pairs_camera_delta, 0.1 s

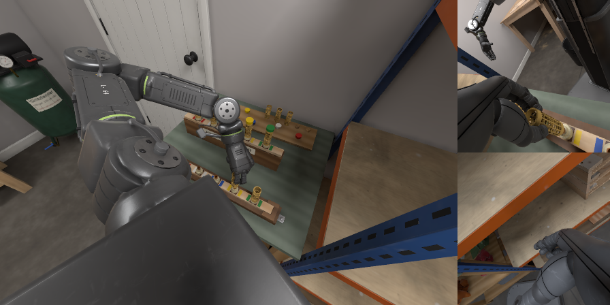R 367 465 261, -63 -20 75, 74 15 66, 81, tips 13 -10 103, 18 89 104, 3 90 105, -11 90 102, -24 88 86. L 21 72 528, 0 61 80, -40 -73 56, 18, tips 13 -24 104, 20 -54 105, 6 -55 106, -8 -35 48, -18 -35 43. Base. Head 53 53. Camera 594, 0 -61 -80

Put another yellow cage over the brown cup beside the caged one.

R: position x=+0 y=+0 z=+0 rotation rx=+0.0 ry=-0.1 rz=+0.1 | L: position x=+0 y=+9 z=+12 rotation rx=+0.1 ry=+0.0 rz=-0.1 grip=-15 thumb thumb_x=+1 thumb_y=-9 thumb_z=-2 index index_x=+0 index_y=+4 index_z=-1 middle middle_x=+0 middle_y=+5 middle_z=-2 ring ring_x=+0 ring_y=+0 ring_z=+0 little little_x=+1 little_y=+0 little_z=+0 | base forward=+0 left=+0 turn_left=+0.0
